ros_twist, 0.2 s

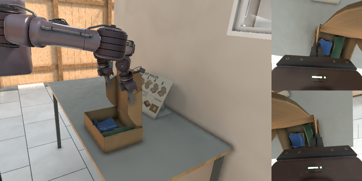R 568 -143 1065, 27 -2 -96, -11 -99 -1, 3. L 567 140 1066, 27 2 -96, 11 -99 1, 3. Base. Camera 76 -923 1461, 52 78 -34, 85 -53 6

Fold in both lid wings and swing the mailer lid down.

right_twist: {linear: {x: -0.032, y: 0.000, z: -0.012}, angular: {x: 0.00, y: -0.19, z: 0.00}}
right_gripper: {position: 0.003}
left_twist: {linear: {x: -0.027, y: -0.005, z: -0.012}, angular: {x: 0.00, y: -0.19, z: 0.01}}
left_gripper: {position: 0.003}
cmd_vel: {linear: {x: 0.000, y: 0.000}, angular: {z: 0.00}}
